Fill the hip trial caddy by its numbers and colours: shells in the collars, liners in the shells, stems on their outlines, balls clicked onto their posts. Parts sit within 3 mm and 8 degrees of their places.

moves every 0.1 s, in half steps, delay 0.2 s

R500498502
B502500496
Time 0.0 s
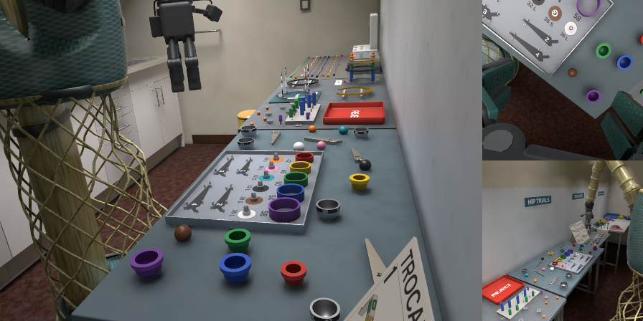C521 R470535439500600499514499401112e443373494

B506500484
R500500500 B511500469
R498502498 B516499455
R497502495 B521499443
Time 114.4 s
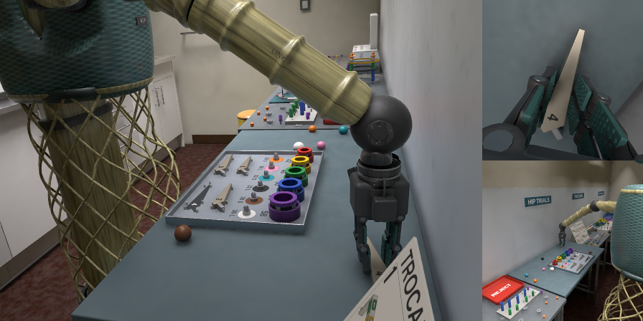C521 R548605391500600500600500491026e455481430

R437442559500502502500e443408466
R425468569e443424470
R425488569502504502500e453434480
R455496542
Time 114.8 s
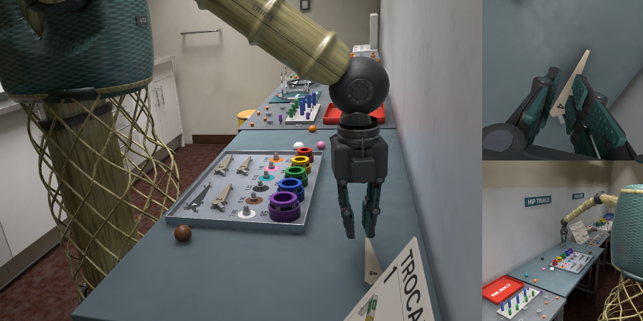C521 R540592399501600499600499491009e446462424

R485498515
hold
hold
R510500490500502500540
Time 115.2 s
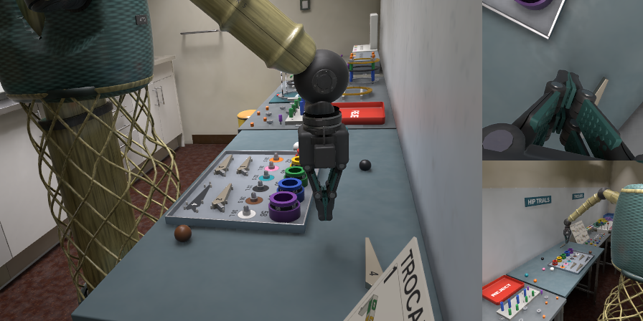C521 R529590408500600500599500489000e440453421

R525500478500504500540
R540504463500506500540
R550510451500508500530
R553510449500508500500
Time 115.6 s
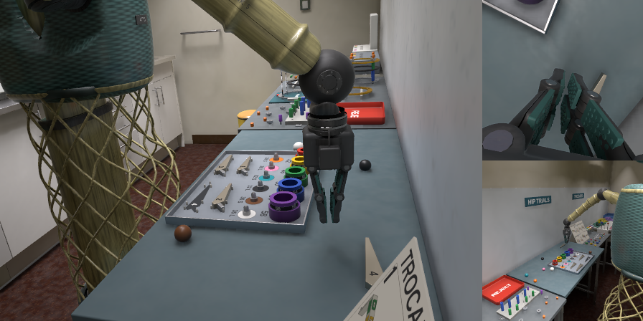C521 R533590405500600500599500487032e443457422

R550508455500508500500
R537506467498506498500
R525508478
R513504488
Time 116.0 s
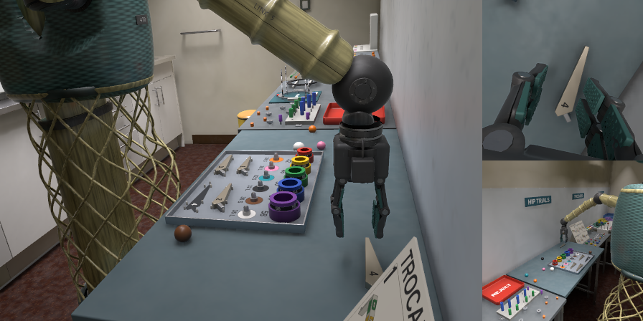C521 R543592395499600501598501482049e449465426

hold
hold
hold
hold
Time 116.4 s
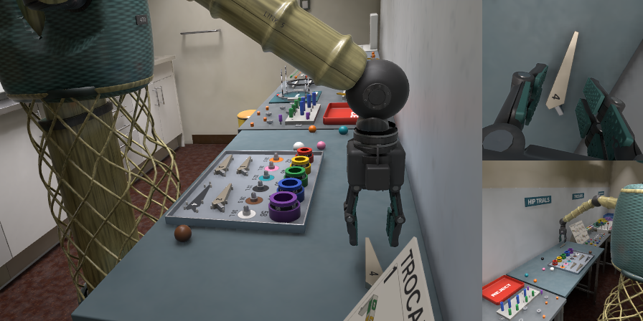C521 R546593392500600500598500481049e452469427

hold
R500498502
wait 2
R500516502
R500534502
